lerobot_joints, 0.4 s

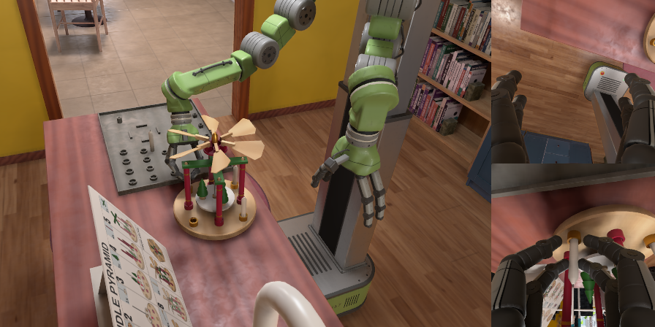R joints -17 16 27 46 55 -91 -134, 569 71 76, 7 50 -86, -99 11 -2, 26, tips 19 -21 146, 18 21 147, -18 13 148, -18 -12 148. L joints 50 -25 96 45 67 -156 123, 334 498 279, 0 1 -100, 27 -96 -1, 126, tips 18 74 147, 18 -74 147, -18 -74 147, -18 74 147. Torso joints 834. Base. Camera 810 1034 879, -32 -72 -61, -93 38 4
{"right_j1.pos": -16.9, "right_j2.pos": 15.6, "right_j3.pos": 26.8, "right_j4.pos": 46.0, "right_j5.pos": 54.8, "right_j6.pos": -90.7, "right_j7.pos": -134.2, "right_grip.pos": 21, "right_thumb_x.pos": 18.6, "right_thumb_y.pos": -21.0, "right_thumb_z.pos": 146.4, "right_index_x.pos": 18.4, "right_index_y.pos": 20.9, "right_index_z.pos": 146.5, "right_middle_x.pos": -18.4, "right_middle_y.pos": 12.9, "right_middle_z.pos": 147.7, "right_ring_x.pos": -18.4, "right_ring_y.pos": -12.5, "right_ring_z.pos": 147.8, "left_j1.pos": 49.9, "left_j2.pos": -25.0, "left_j3.pos": 96.4, "left_j4.pos": 44.8, "left_j5.pos": 66.8, "left_j6.pos": -155.9, "left_j7.pos": 122.9, "left_grip.pos": 100, "left_thumb_x.pos": 18.4, "left_thumb_y.pos": 74.0, "left_thumb_z.pos": 146.6, "left_index_x.pos": 18.4, "left_index_y.pos": -74.1, "left_index_z.pos": 146.5, "left_middle_x.pos": -18.4, "left_middle_y.pos": -74.1, "left_middle_z.pos": 146.5, "left_ring_x.pos": -18.4, "left_ring_y.pos": 74.1, "left_ring_z.pos": 146.5, "t1.pos": 834.2, "forward.pos": 0.0, "left.pos": 0.0, "turn_left.pos": 0.0}

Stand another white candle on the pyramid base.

{"right_j1.pos": -15.9, "right_j2.pos": 14.5, "right_j3.pos": 27.7, "right_j4.pos": 46.9, "right_j5.pos": 55.4, "right_j6.pos": -92.0, "right_j7.pos": -134.3, "right_grip.pos": 25, "right_thumb_x.pos": 18.6, "right_thumb_y.pos": -24.2, "right_thumb_z.pos": 146.4, "right_index_x.pos": 18.4, "right_index_y.pos": 23.9, "right_index_z.pos": 146.5, "right_middle_x.pos": -18.4, "right_middle_y.pos": 16.1, "right_middle_z.pos": 148.0, "right_ring_x.pos": -18.4, "right_ring_y.pos": -14.7, "right_ring_z.pos": 147.8, "left_j1.pos": 49.9, "left_j2.pos": -25.1, "left_j3.pos": 96.5, "left_j4.pos": 44.9, "left_j5.pos": 66.9, "left_j6.pos": -155.9, "left_j7.pos": 122.9, "left_grip.pos": 100, "left_thumb_x.pos": 18.4, "left_thumb_y.pos": 74.0, "left_thumb_z.pos": 146.6, "left_index_x.pos": 18.4, "left_index_y.pos": -74.1, "left_index_z.pos": 146.5, "left_middle_x.pos": -18.4, "left_middle_y.pos": -74.1, "left_middle_z.pos": 146.5, "left_ring_x.pos": -18.4, "left_ring_y.pos": 74.1, "left_ring_z.pos": 146.5, "t1.pos": 834.1, "forward.pos": 0.0, "left.pos": 0.1, "turn_left.pos": 0.0}
